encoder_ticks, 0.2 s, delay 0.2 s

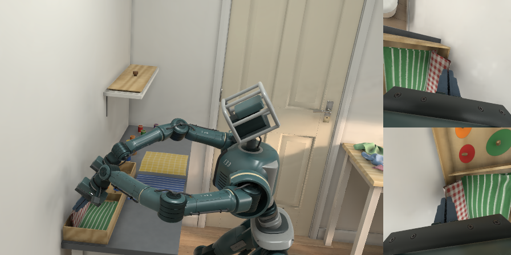R joints 107 -7 -119 47 -87 57 148, 687 32 893, 60 0 -80, -80 0 -60, 2. L joints 98 36 -95 74 -109 63 -45, 685 223 895, 60 0 -80, 80 1 60, 2. Torso joints 247. Base. Camera 247 1452 1752, 2 -93 -36, -99 -6 9
3260,1967,690,2581,1056,2695,3734,2,3158,2453,964,2892,808,2760,1534,2,247,0,0,2048

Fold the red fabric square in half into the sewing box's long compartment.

3281,1995,689,2673,1057,2710,3785,5,3159,2483,959,2958,815,2796,1565,4,247,0,0,2048
